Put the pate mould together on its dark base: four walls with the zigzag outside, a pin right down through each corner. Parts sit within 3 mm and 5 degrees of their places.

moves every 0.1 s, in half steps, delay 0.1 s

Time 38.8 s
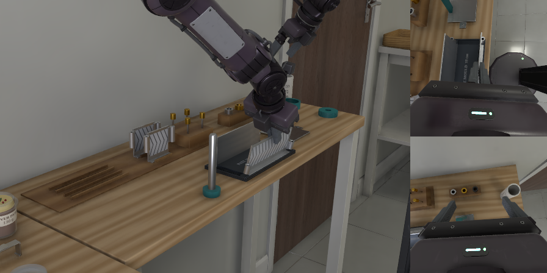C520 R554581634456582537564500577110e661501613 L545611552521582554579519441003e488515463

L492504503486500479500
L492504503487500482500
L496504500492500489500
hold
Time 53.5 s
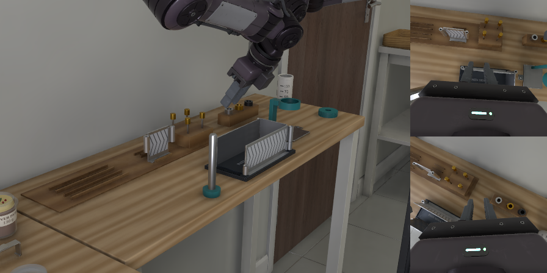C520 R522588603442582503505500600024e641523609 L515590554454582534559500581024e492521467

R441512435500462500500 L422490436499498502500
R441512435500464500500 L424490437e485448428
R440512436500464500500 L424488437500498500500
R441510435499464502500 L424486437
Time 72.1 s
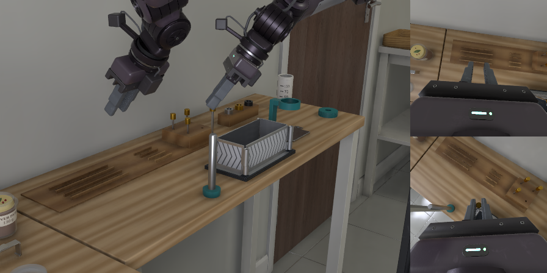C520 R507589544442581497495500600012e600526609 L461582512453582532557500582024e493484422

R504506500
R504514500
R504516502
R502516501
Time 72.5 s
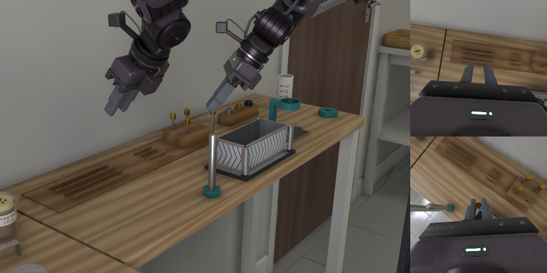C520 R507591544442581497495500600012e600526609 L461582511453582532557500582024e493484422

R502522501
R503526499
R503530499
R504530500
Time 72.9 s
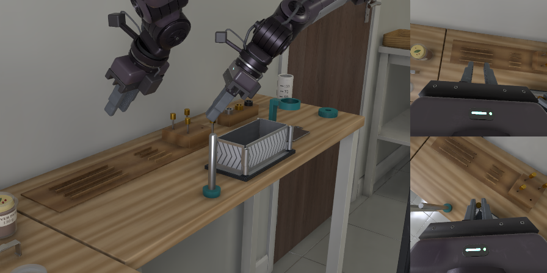C520 R507596544442581497495500600012e599526608 L461582511453582532557500582024e493484422

R504532502
R502532501
R503526499
R503516499
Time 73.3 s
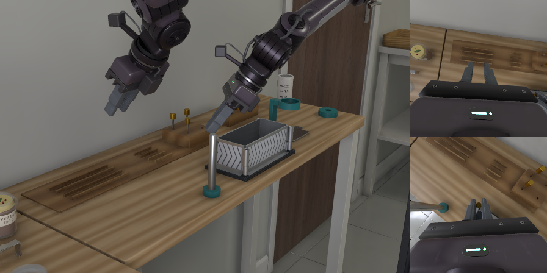C520 R507604544442581497495500600012e597527607 L461582511453582532557500582024e493484422

R504508500500498500500
hold
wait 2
R502498501500500500513
Re503506495
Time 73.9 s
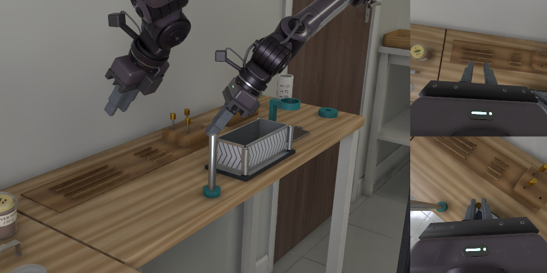C520 R507605544442581496494500600012e597527607 L461582511453582532557500582024e493484422

hold
hold
hold
hold
hold
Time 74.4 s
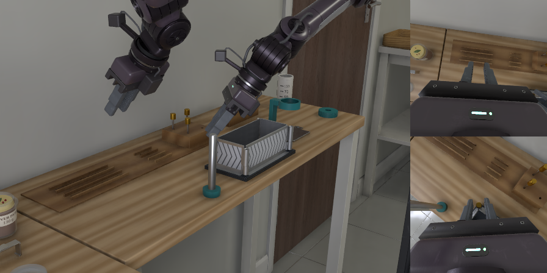C520 R507605544442581496494500600025e598528606 L461582511453582532557500582024e493484422

hold
R501478503
R498456513500500500505
R489454539
R479464563501498498500
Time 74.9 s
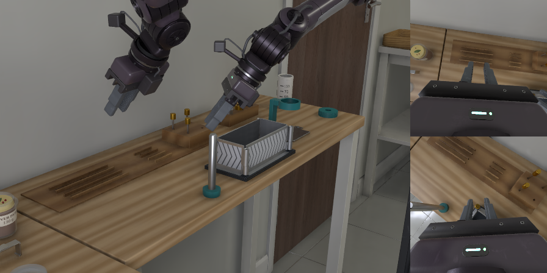C520 R506599546442581496494500600025e599527608 L460582511453582532557500582024e493484422

R471482580501496498500
R469498588
R470506586498496499500
R471510580
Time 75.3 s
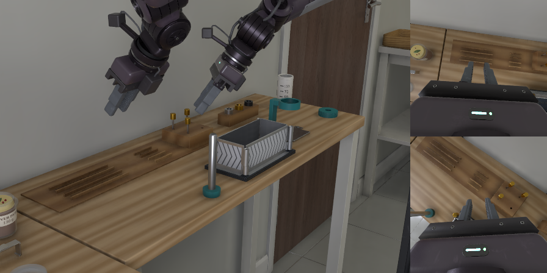C520 R499597564443582495492500600030e601522613 L461582512453582532557500582024e493484422

R478514565501498498500
R485514548
R492512530500498500500
R497512514
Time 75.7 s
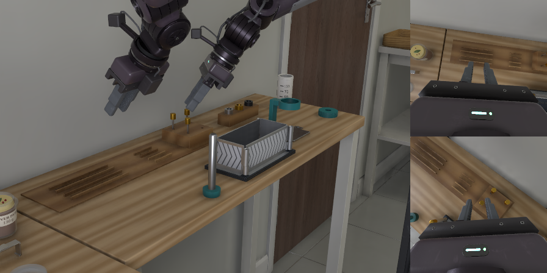C520 R494600577444583494490500599030e599520615 L460582512453582532557500582024e493484422

R502508505
R504506502
hold
hold
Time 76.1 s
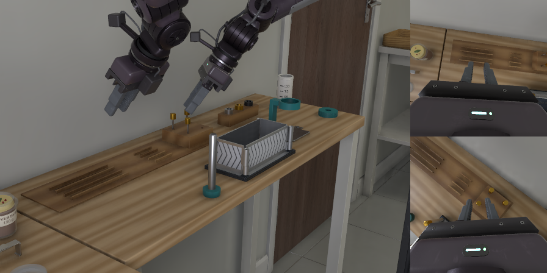C520 R494602578444583494489500599030e599520615 L461582511453582532557500582024e493484422

hold
R498510499
R494524499
R496528500
R498522499
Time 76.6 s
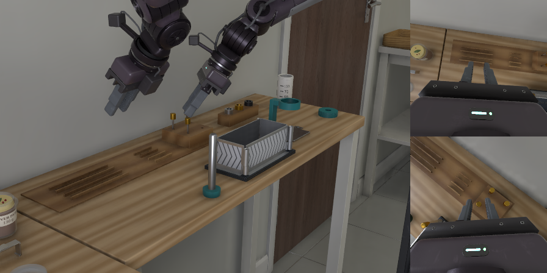C520 R493605578444583494489500599030e598521614 L461582511453582532557500582024e493484422

R502512501
R504504500
hold
R503498499502500501470
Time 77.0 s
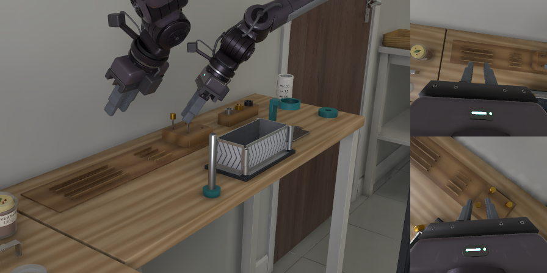C520 R492608578444583494489500599030e597522613 L460582511453582532557500582024e493484422

hold
hold
hold
hold
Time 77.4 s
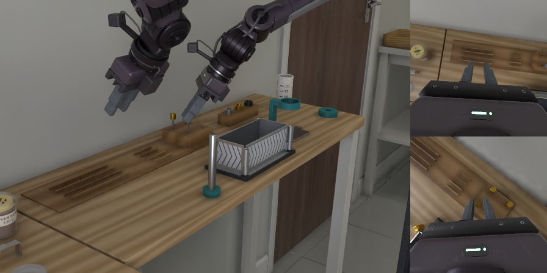C520 R492608578444582495489499599014e597522613 L461582511453582532557500582024e493484422

hold
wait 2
R502476501
R504454500
R507444495500498500500
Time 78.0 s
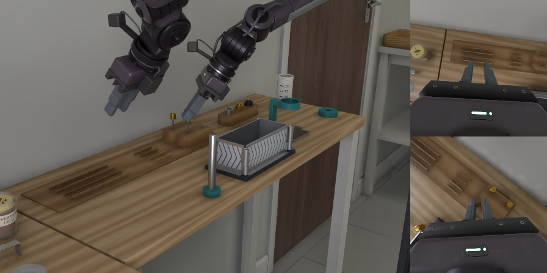C520 R492606578444582495490499599012e597521613 L460582511453582532557500582024e493484422

R513444487
R529448461497498501500
R545458437499496502500
R555466427499494502500
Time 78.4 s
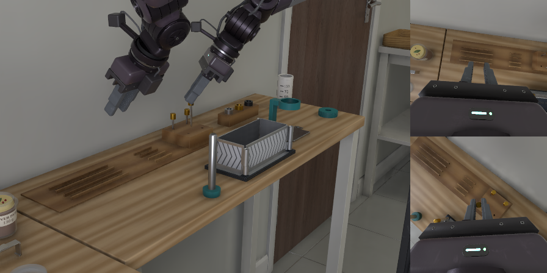C520 R495594573443582493488500599012e600518617 L460582512453582532557500582024e493484422

R556468423499494502500
R557470421499494502500
R556470420499494502500
R555470422499494502500
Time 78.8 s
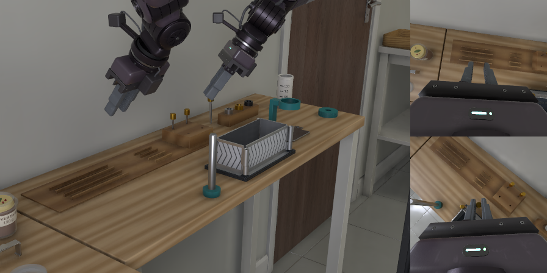C520 R507587556443581491484500599012e605519617 L461582511453582532557500582024e493484422

R556472420499494502500
R556480420499494502500
R554492424499494502500
R541514445499496502500
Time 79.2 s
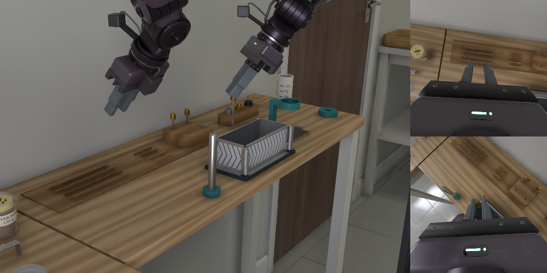C520 R519581539442581488479500598012e605522615 L461582511453582532557500582024e493484422

R526532466e489506490
R513532487500498500500
R506522496
R504514500
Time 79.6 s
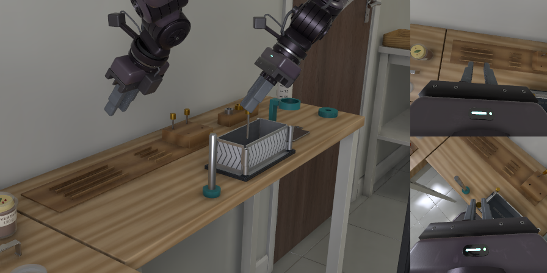C520 R525586530442581486477500597012e603523613 L460582511453582532557500582024e493484422

R504508500
hold
hold
hold
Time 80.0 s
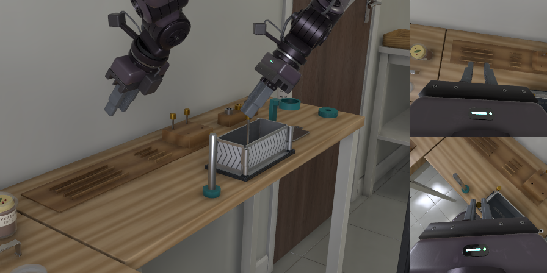C520 R525589530442580486477500597012e603523613 L461582511453582532557500582024e493484422

R501506498501502503500
R501512498
R503516499
R503518499
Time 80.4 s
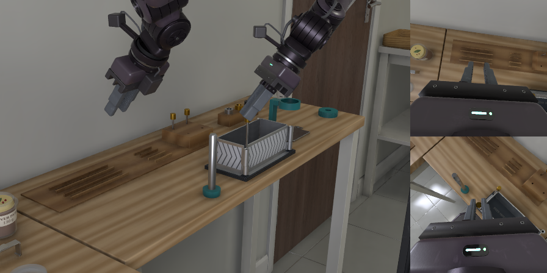C520 R525590530441580487478500598012e601523613 L461582511453582532557500582024e493484422

R503522499
R503524499
R504530500
R504534500
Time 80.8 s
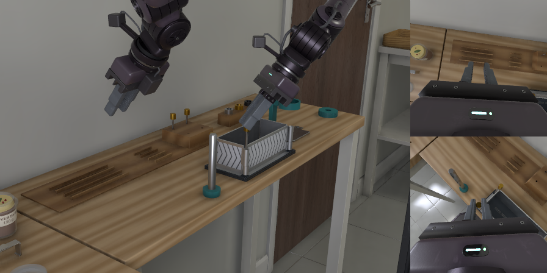C520 R525596530441580487478500598012e600524611 L461582511453582532557500582024e493484422

R504534502
R502532501
R502526501
R504518500
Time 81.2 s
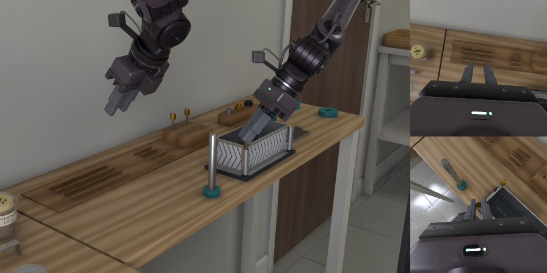C520 R525604530441580487478500598012e599525610 L461582511453582532557500582024e493484422

R504508500
hold
hold
R502498501500500500513
hold
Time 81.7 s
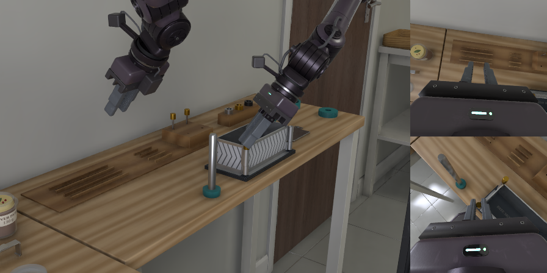C520 R525605530441580487478500597012e599526609 L461582511453582532557500582024e493484422

hold
hold
hold
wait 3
R500476504
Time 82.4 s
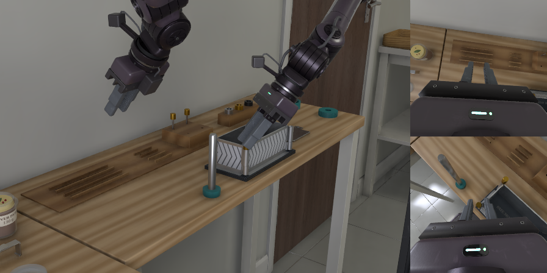C520 R525605530442580487478500598025e599526609 L461582511453582532557500582024e493484422

R496454513500502500505
R485452539500510500500
R472462564500516500500
R463478582501518498500
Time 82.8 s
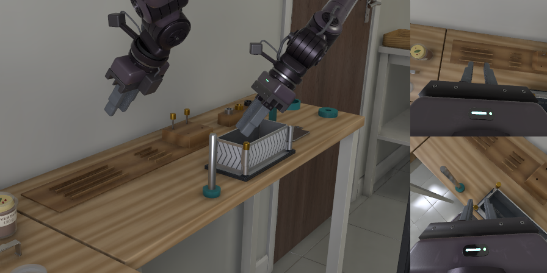C520 R523598534441580489481500598025e601523612 L461582511453582532557500582024e493484422

R460494589501518498500
R459502591499520497500
R459504591498522499500
R459504591500520500500
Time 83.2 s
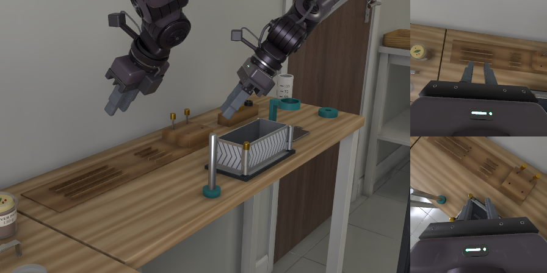C520 R514596553442581497495500600030e605521616 L461582512453582532557500582024e493484422

R459504591501520498500
R460502589501520498500
R460504589501520498500
R460504589500520500500
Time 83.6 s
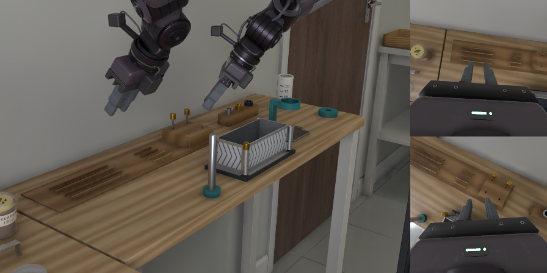C520 R504597573443582506511500599030e605519617 L461582511453582532557500582024e493484422

R462506584500518500500
R469508570499516497500
R478510554498512499500
R488512532500508500500
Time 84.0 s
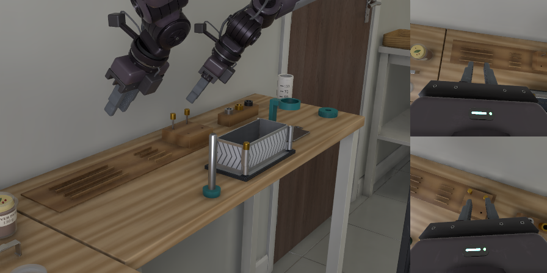C520 R495599591445583514525500597030e601519617 L460582512453582532557500582024e493483422

R496512518
R499508506
R502504501
R503502499
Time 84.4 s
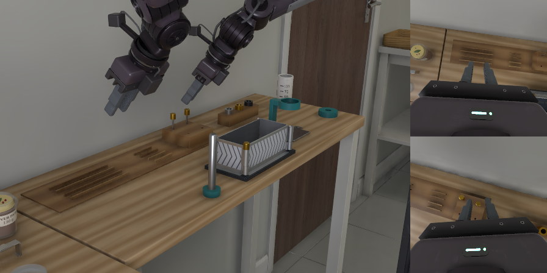C520 R493601596446583516528500596030e599519616 L461582511453582532557500582024e493483422

hold
hold
hold
R498512504
R496524504500502500500
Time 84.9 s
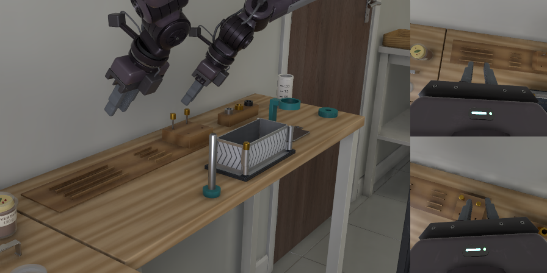C520 R493602596446583516528500596030e599519616 L461582511453582532557500582024e493483422

R496526503
R500522500
R503514499
hold
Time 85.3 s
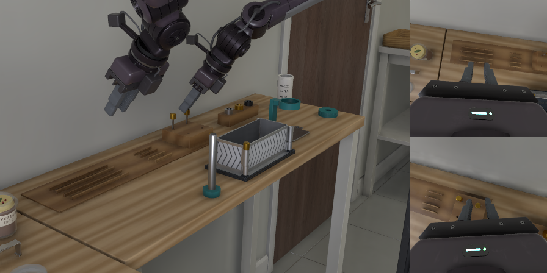C520 R492607597446583516529500596030e597521613 L460582511453582532557500582024e493483422

hold
R504498502500500500469
hold
hold
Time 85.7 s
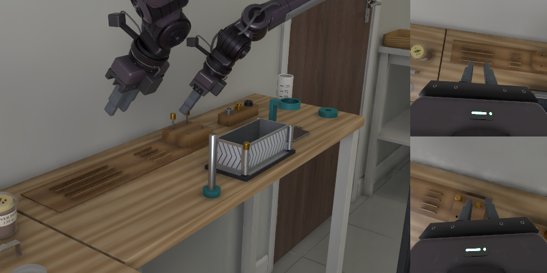C520 R492608597446583516529500596030e597521613 L461582511453582532557500582024e493483422

hold
hold
hold
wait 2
R503474499
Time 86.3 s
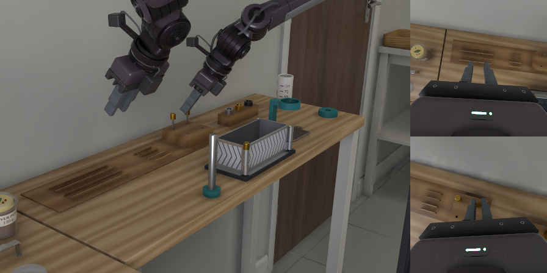C520 R492608597446583516529500596012e597521613 L461582511453582532557500582024e493483422

R505452498
R514442498
R528442494
R557452484e548492520
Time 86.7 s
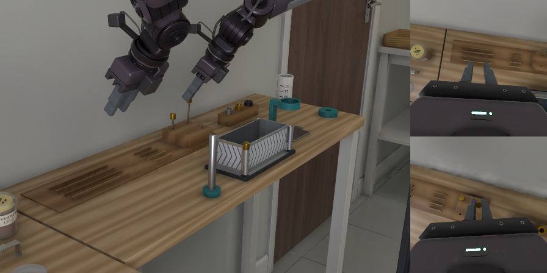C520 R494598596446583516529500596012e600519616 L460582512453582532557500582024e493483422

R585466473
R598474469
R600476470
R600480470
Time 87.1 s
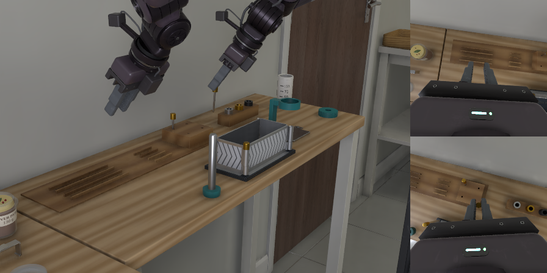C520 R512590591446583516529500596012e613516621 L461582511453582532557500582024e493484421

R598482471
R587488474
R571496480
R547504486
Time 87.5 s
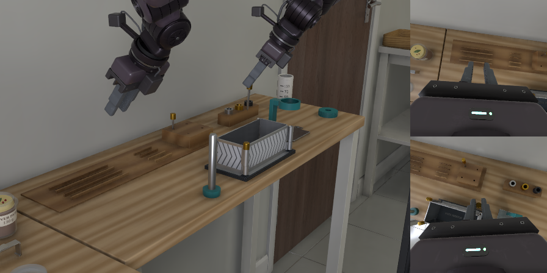C520 R532587585446583516529500596012e628509624 L461582512453582532557500582024e493484422

R526508493
R511510496
R504508497498500499500
hold
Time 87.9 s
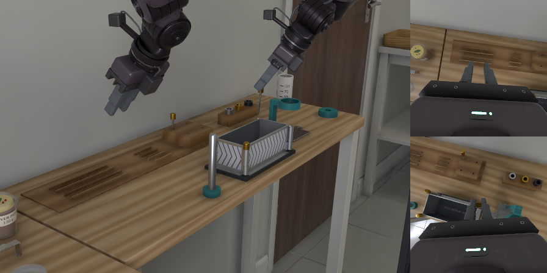C520 R537589583447583516529500596012e632507624 L461582512453582532557500582024e493484422

hold
hold
R503506499
R501514498500498500500
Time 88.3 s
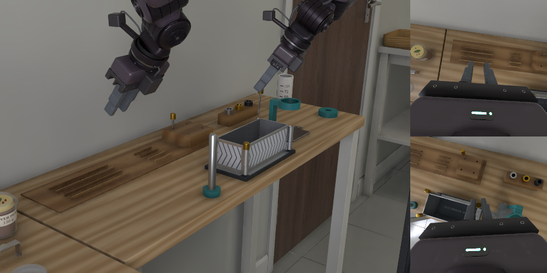C520 R536589583447583516529500596012e632508624 L461582512453582532557500582024e493484422

R500516500
R502516501
R504522500
R508534497501500498500
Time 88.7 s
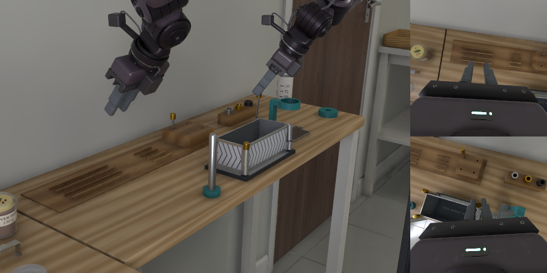C520 R536592583446583516528500596012e631509624 L461582512453582532557500582024e493484422

R508546497
R497540501
R499534502
R503528499
